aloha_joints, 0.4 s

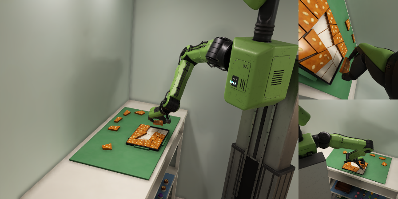R joints -62 67 115 -80 89, 97 -543 921, -52 -37 -77, 64 -76 -6, 35, tips 14 12 125, 15 78 125, 6 44 67, -10 41 59. Torso joints 855. Base. Camera 924 681 1618, -49 -79 -36, -86 50 7
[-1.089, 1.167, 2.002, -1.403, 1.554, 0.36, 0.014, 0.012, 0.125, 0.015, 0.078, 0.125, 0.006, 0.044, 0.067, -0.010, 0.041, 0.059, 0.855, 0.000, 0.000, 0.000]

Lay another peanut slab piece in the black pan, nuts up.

[-1.081, 1.099, 2.056, -1.498, 1.567, 0.21, 0.014, 0.017, 0.124, 0.016, 0.073, 0.126, 0.006, 0.044, 0.068, -0.010, 0.041, 0.060, 0.855, 0.000, 0.000, 0.000]
